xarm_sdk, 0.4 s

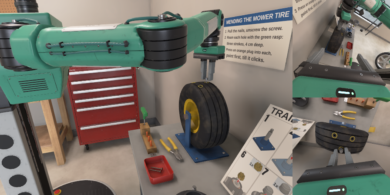R 690 -243 314, 0 1 -100, -27 96 1, 22. L 678 27 424, -12 -80 -58, -97 -2 23, 110. Base. Camera 254 -846 483, 27 91 -32, 95 -30 -6
right.set_servo_cartesian([690.5, -243.3, 313.9, 179.4, 0.0, -164.1])
right.set_gripper_position(172)
left.set_servo_cartesian([677.6, 27.3, 423.8, 158.4, -51.0, -71.5])
left.set_gripper_position(850)
base.move(0.0, 0.0, 0.0)

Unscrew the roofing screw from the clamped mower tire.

right.set_servo_cartesian([689.0, -242.2, 316.9, 179.4, -0.3, -187.1])
right.set_gripper_position(211)
left.set_servo_cartesian([677.4, 27.2, 424.1, 158.5, -51.1, -71.5])
